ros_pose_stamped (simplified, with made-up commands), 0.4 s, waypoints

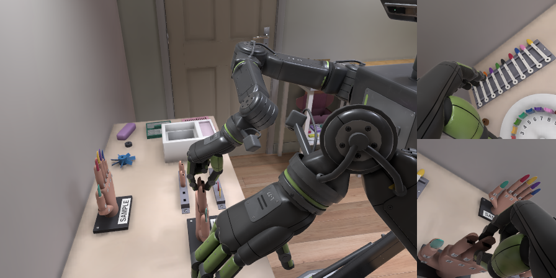R 522 -8 182, 12 -1 -99, 98 -17 12, 3, tips 17 35 123, 19 61 126, 7 45 63, -10 43 56, -22 42 51. L 495 298 271, 0 0 -100, -100 0 0, 96, tips 15 12 123, 21 -106 124, 4 -106 125, -13 -107 122, -28 -104 102. Base. Camera 569 555 609, -10 -87 -47, -99 13 -3
right_pose: {position: {x: 0.5218, y: -0.0080, z: 0.1822}, orientation: {x: 0.763, y: 0.644, z: 0.043, w: 0.041}}
right_gripper: {position: 0.0033}
right_thumb: {thumb_x: 0.0166, thumb_y: 0.0346, thumb_z: 0.1235}
right_index: {index_x: 0.0193, index_y: 0.0610, index_z: 0.1262}
right_middle: {middle_x: 0.0066, middle_y: 0.0447, middle_z: 0.0626}
right_ring: {ring_x: -0.0102, ring_y: 0.0427, ring_z: 0.0559}
right_little: {little_x: -0.0220, little_y: 0.0420, little_z: 0.0510}
left_pose: {position: {x: 0.4948, y: 0.2981, z: 0.2705}, orientation: {x: 0.707, y: -0.707, z: 0.000, w: 0.001}}
left_gripper: {position: 0.0960}
left_thumb: {thumb_x: 0.0150, thumb_y: 0.0120, thumb_z: 0.1231}
left_index: {index_x: 0.0211, index_y: -0.1056, index_z: 0.1242}
left_middle: {middle_x: 0.0040, middle_y: -0.1062, middle_z: 0.1253}
left_ring: {ring_x: -0.0126, ring_y: -0.1069, ring_z: 0.1215}
left_little: {little_x: -0.0282, little_y: -0.1044, little_z: 0.1022}
base: {forward: 0.0000, left: 0.0000, turn_left: 0.000}

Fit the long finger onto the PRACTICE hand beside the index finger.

right_pose: {position: {x: 0.5244, y: -0.0074, z: 0.2017}, orientation: {x: 0.762, y: 0.645, z: 0.043, w: 0.039}}
right_gripper: {position: 0.0120}
right_thumb: {thumb_x: 0.0152, thumb_y: 0.0262, thumb_z: 0.1233}
right_index: {index_x: 0.0149, index_y: 0.0692, index_z: 0.1253}
right_middle: {middle_x: 0.0066, middle_y: 0.0442, middle_z: 0.0651}
right_ring: {ring_x: -0.0103, ring_y: 0.0427, ring_z: 0.0572}
right_little: {little_x: -0.0213, little_y: 0.0410, little_z: 0.0526}
left_pose: {position: {x: 0.4946, y: 0.2984, z: 0.2702}, orientation: {x: 0.707, y: -0.707, z: 0.000, w: 0.001}}
